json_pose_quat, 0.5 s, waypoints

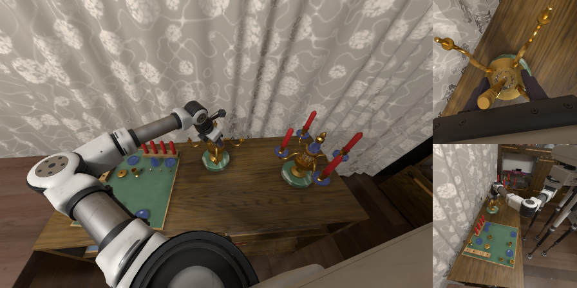R 729 -167 929, 20 -37 -91, -88 -48 0, 58. Base. Camera 246 -23 1444, 66 -20 -73, -29 -96 0
{"arm": {"position": [0.729, -0.167, 0.929], "rotation": [0.111, 0.840, -0.498, 0.185], "gripper": 0.058}, "base": [0.000, 0.000, 0.000]}

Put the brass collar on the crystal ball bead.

{"arm": {"position": [0.709, -0.110, 0.995], "rotation": [0.108, 0.831, -0.516, 0.177], "gripper": 0.055}}
